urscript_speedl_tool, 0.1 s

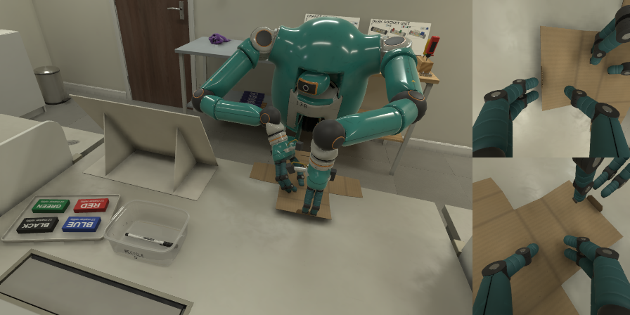R 215 574 710, 39 76 -52, -71 -12 -70, 39, tips 0 -29 145, 12 27 146, -12 28 146. L 230 543 595, 2 99 11, 26 -11 96, 40, tips 0 29 146, 12 -28 147, -12 -28 147. Base. Camera 1345, 2 56 83, 100 -4 0

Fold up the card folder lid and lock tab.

speedl(in_tool([0.000, 0.000, 0.000, 0.00, 0.00, 0.00]), a=5) # right
rq_move(176) # right
set_thumb([0.000, 0.000, 0.000]) # right
set_index([0.000, -0.016, 0.000]) # right
set_middle([0.000, 0.000, 0.000]) # right
speedl(in_tool([-0.080, -0.023, 0.049, -0.22, 0.00, -0.06]), a=5) # left
rq_move(174) # left
set_thumb([0.000, 0.000, 0.000]) # left
set_index([0.000, 0.000, 0.000]) # left
set_middle([0.000, 0.000, 0.000]) # left
set_base([0.000, 0.000, 0.00])
